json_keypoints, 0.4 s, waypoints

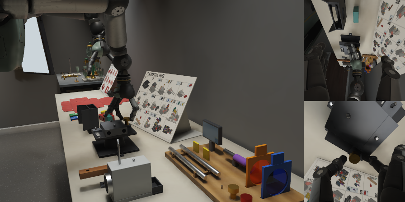R 485 117 96, 0 0 -100, -63 77 0, 34, tips 0 -27 144, 23 95 135, 0 25 147, -23 102 130. L 452 354 279, -1 -48 -88, 100 0 -1, 126, tips 0 76 145, 23 -74 147, 0 -74 147, -23 -74 147. Base. Camera 207 -990 406, 33 92 -21, 94 -35 -5
{"right": {"points": [484.8, 116.8, 216.3, 502.3, 95.9, 96.3, 467.8, 138.1, 96.3], "thumb": [0.0, -26.9, 144.5], "index": [23.0, 95.3, 135.3], "middle": [0.0, 25.3, 146.5], "ring": [-23.0, 102.3, 129.5]}, "left": {"points": [453.1, 411.4, 384.1, 525.4, 354.2, 278.1, 379.3, 354.1, 279.2], "thumb": [0.0, 75.7, 144.9], "index": [23.0, -74.1, 146.5], "middle": [0.0, -74.1, 146.5], "ring": [-23.0, -74.1, 146.5]}, "base": [0.0, 0.0, 0.000]}

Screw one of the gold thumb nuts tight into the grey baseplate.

{"right": {"points": [484.5, 117.7, 216.5, 497.7, 101.4, 96.5, 471.8, 134.2, 96.4], "thumb": [0.0, -21.4, 144.5], "index": [23.0, 102.3, 129.3], "middle": [0.0, 18.1, 146.5], "ring": [-23.0, 102.3, 129.7]}, "left": {"points": [452.9, 411.3, 384.2, 525.2, 354.2, 278.2, 379.1, 354.1, 279.2]}, "base": [0.0, -0.1, 0.000]}
